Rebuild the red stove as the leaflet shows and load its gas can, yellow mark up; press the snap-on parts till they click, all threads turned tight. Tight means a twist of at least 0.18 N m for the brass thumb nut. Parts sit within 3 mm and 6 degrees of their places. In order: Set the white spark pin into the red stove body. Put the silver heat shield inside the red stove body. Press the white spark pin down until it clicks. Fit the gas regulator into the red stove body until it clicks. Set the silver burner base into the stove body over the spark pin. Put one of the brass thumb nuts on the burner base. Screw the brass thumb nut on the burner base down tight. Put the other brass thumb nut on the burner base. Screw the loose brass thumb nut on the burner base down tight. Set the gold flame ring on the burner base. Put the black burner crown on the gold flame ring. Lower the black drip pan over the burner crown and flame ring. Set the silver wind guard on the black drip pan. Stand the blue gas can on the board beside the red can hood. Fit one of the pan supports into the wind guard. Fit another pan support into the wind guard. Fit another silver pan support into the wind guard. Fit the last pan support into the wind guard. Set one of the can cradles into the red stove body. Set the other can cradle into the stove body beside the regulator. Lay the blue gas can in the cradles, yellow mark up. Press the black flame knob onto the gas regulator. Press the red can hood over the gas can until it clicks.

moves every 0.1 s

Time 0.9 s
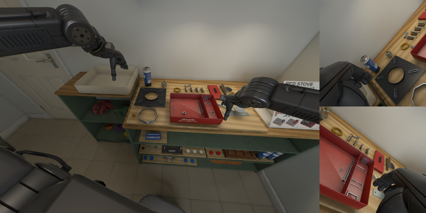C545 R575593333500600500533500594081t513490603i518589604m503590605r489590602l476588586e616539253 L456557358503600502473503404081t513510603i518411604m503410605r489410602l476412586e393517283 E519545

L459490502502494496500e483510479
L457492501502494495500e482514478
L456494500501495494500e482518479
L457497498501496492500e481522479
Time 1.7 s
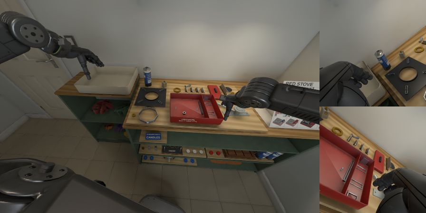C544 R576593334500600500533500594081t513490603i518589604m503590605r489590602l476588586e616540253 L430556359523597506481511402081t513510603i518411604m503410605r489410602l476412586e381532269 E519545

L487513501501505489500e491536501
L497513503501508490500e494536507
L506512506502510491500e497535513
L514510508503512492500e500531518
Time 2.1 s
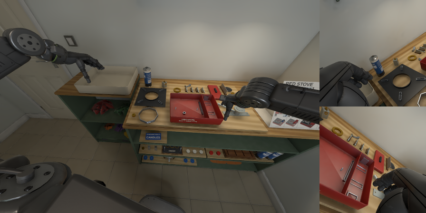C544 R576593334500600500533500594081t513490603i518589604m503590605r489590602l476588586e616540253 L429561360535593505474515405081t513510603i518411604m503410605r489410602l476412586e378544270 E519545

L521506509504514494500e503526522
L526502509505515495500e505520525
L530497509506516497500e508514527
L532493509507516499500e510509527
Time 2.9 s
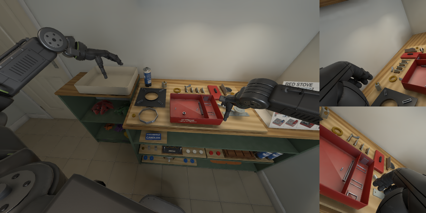C545 R575594333500600500533500594081t513490603i518589604m503590605r489590602l476588586e616540253 L448558367539592505442528423081t513510603i518411604m503410605r489410602l476412586e384554286 E519545

L521480504509511506500
L517480503509509507500
Re499500501 L513479502509507507500e505461501
L509480501508506507500e502453494
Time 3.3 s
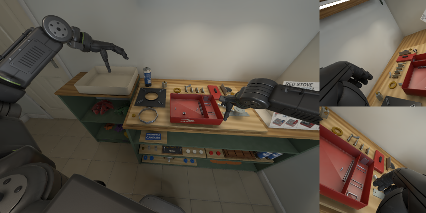C545 R575594333500600500533500594081t513490603i518589604m503590605r489590602l476588586e616540252 L454552368532594510432530433081t513510603i518411604m503410605r489410602l476412586e388553293 E519545

L504479501508505506500e501454492
L497478501508503506500e501460491
L493478501508502506500e501468491
L494484500506501505500e501480494
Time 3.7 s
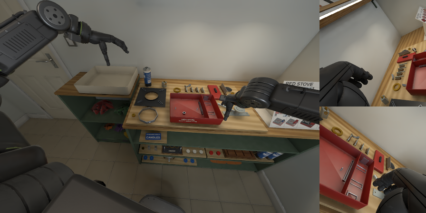C545 R575593333500600500533500594081t513490603i518589604m503590605r489590602l476588586e616539253 L454546369528595515427531439081t513510603i518411604m503410605r489410602l476412586e388540291 E519545

L498490499504501504500e502487498
L499494499
hold
hold
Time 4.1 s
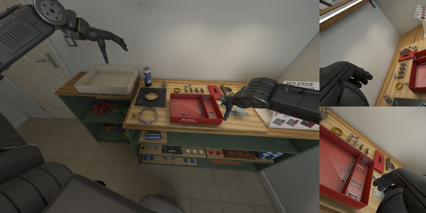C545 R575593333500600500533500594081t513490603i518589604m503590605r489590602l476588586e616539253 L453543370524595518426531441081t513510603i518411604m503410605r489410602l476412586e389537291 E519545

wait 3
L501498498
L501498497
hold
hold
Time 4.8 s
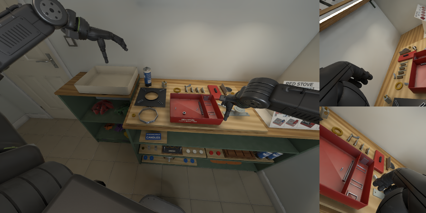C545 R575593333500600500533500594081t513490603i518589604m503590605r489590602l476588586e616539253 L453543369524595518426531440081t513510603i518411604m503410605r489410602l476412586e389537291 E519545

L501499498
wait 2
E496501
E477504
E450509
E429512
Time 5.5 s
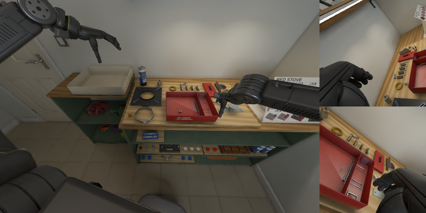C545 R567593339500600500526500597081t513490603i518589604m503590605r489590602l476588586e614539262 L443543366523595520431531435081t513510603i518411604m503410605r489410602l476412586e384537282 E515545

E429512
E450508
hold
hold
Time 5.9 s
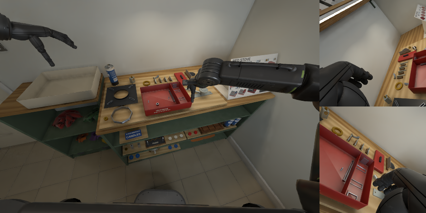C548 R538592353500600500502500600081t513490603i518589604m503590605r489590602l476588586e603538289 L411542348517595525448531420081t513510603i518411604m503410605r489410602l476412586e375536253 E501548

hold
hold
hold
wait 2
B504497502
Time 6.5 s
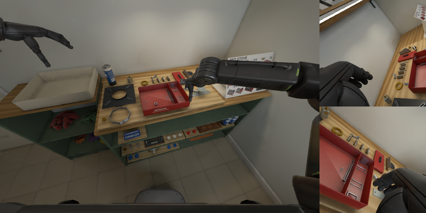C548 R537592353500600500501500600081t513490603i518589604m503590605r489590602l476588586e602538290 L410542347517595525449531419081t513510603i518411604m503410605r489410602l476412586e374536251 E500548

B512492506
B521486510
L504500503500500501500 B529480514
B536475518
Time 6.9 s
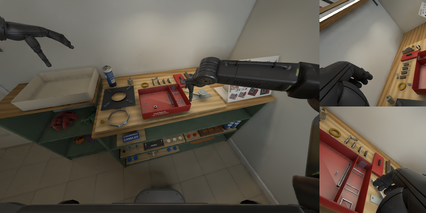C548 R538592354500600500501500600081t513490603i518589604m503590605r489590602l476588586e602539288 L411542348517595526449531420081t513510603i518411604m503410605r489410602l476412586e374536252 E500548

B542471521
B548468523
B552465525
B555463527
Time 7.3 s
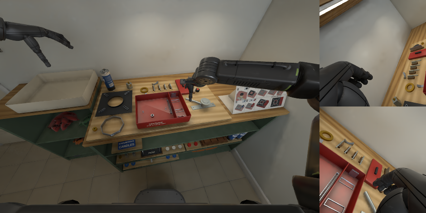C548 R537592354500600500501500600081t513490603i518589604m503590605r489590602l476588586e601538287 L410542347517595526449531420081t513510603i518411604m503410605r489410602l476412586e373536251 E500548

B557462528
B558461528
B556462528
B554464527
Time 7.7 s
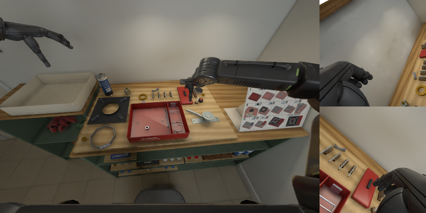C548 R537592353500600500501500600081t513490603i518589604m503590605r489590602l476588586e600538286 L410542347516595526449530419081t513510603i518411604m503410605r489410602l476412586e372536249 E500548

L500499497 B550466525
B545469522
B539473519
B533478516
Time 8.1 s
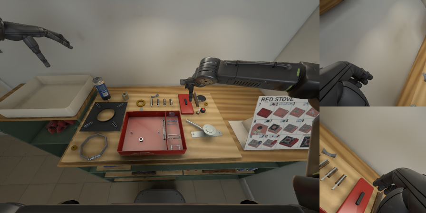C548 R537592353500600500501500600081t513490603i518589604m503590605r489590602l476588586e601538287 L410542347516595526449530419081t513510603i518411604m503410605r489410602l476412586e373536249 E500548

B525483512
B516488508
B508494504
hold
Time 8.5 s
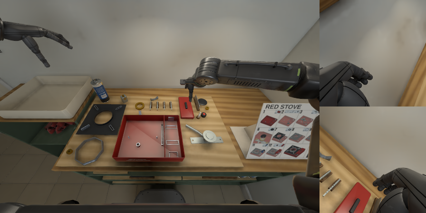C548 R537592352500600500501500600081t513490603i518589604m503590605r489590602l476588586e601538289 L410542346516595526449530419081t513510603i518411604m503410605r489410602l476412586e374536250 E500548

hold
hold
hold
hold
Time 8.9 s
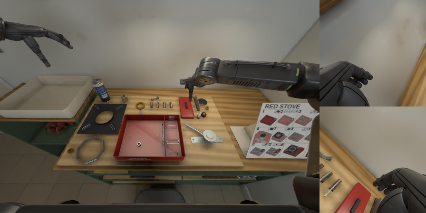C548 R537592353500600500501500600081t513490603i518589604m503590605r489590602l476588586e602538290 L410542347517595526449531420081t513510603i518411604m503410605r489410602l476412586e375536252 E500548

hold
hold
hold
hold
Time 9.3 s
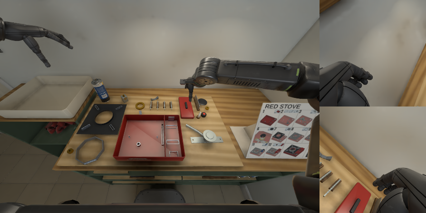C548 R537592353500600500501500600081t513490603i518589604m503590605r489590602l476588586e602538290 L410542347517595526449531419081t513510603i518411604m503410605r489410602l476412586e374536251 E500548

hold
hold
R501501499 L501500499
R501506499e499507501 L501506498e500506501
R501514498e499515501 L501514498e500514501
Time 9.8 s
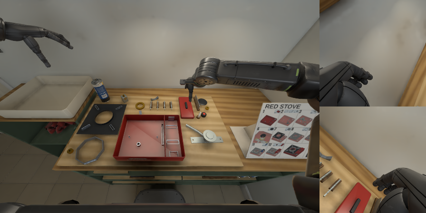C548 R537592353500600500501500600081t513490603i518589604m503590605r489590602l476588586e602539290 L410542347517595526449531419081t513510603i518411604m503410605r489410602l476412586e374537251 E500548

R501520499e499521501 L501520498e501520501
R501520499e499522500 L501520499e501521502
R501514499e499516500 L501514499e501515502
hold
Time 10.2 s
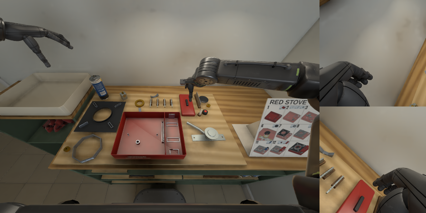C548 R537592353500600500501500600081t513490603i518589604m503590605r489590602l476588586e602538290 L410542347517595526449531419081t513510603i518411604m503410605r489410602l476412586e374536251 E500548

hold
hold
hold
hold
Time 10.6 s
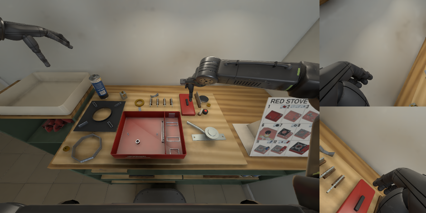C548 R537592353500600500501500600081t513490603i518589604m503590605r489590602l476588586e602538290 L410542347517595526449531419081t513510603i518411604m503410605r489410602l476412586e374536251 E500548

hold
E490500
E465500
E432500
R501500499 E403500
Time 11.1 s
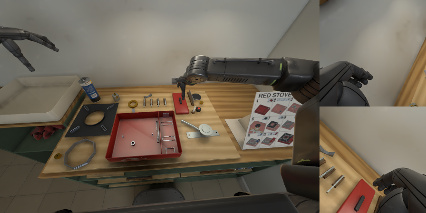C548 R522592357500600500489500599081t513490603i518589604m503590605r489590602l476588586e594538301 L397542336513595527459531414081t513510603i518411604m503410605r489410602l476412586e373536237 E493548

E390500
E398500
E425500
hold
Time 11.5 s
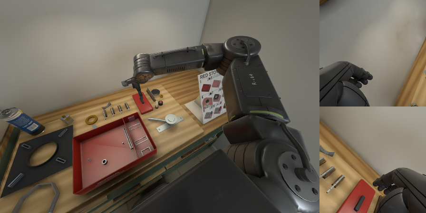C548 R468592355500600500449500586081t513490603i518589604m503590605r489590602l476588586e556538334 L362542284501595531498531405081t513510603i518411604m503410605r489410602l476412586e381536183 E469548

hold
hold
hold
hold
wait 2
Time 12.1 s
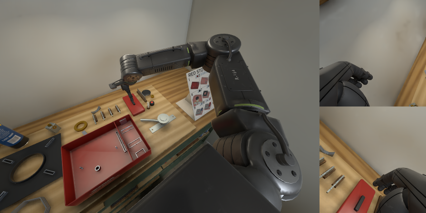C548 R460592352500600500443500582081t513490603i518589604m503590605r489590602l476588586e549538338 L359542275499595531504531405081t513510603i518411604m503410605r489410602l476412586e384536176 E465548

E508500
E532500
E564500
E594500
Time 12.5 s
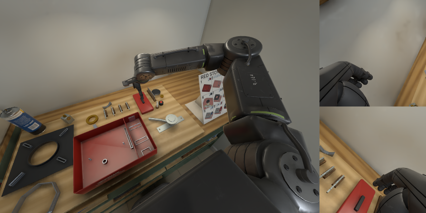C548 R479592357500600500457500590081t513490603i518589604m503590605r489590602l476588586e565538329 L368542296504595530490531405081t513510603i518411604m503410605r489410602l476412586e377536194 E474548

E609500
E604500
E579500
hold
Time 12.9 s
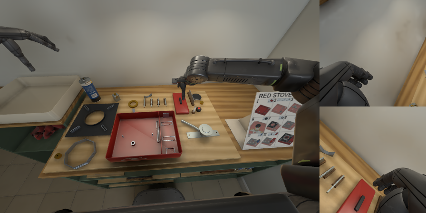C548 R532592355500600500496500600081t513490603i518589604m503590605r489590602l476588586e599538294 L405542343515595526453531417081t513510603i518411604m503410605r489410602l476412586e374536246 E498548

hold
hold
hold
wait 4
Rr500495501l500499500
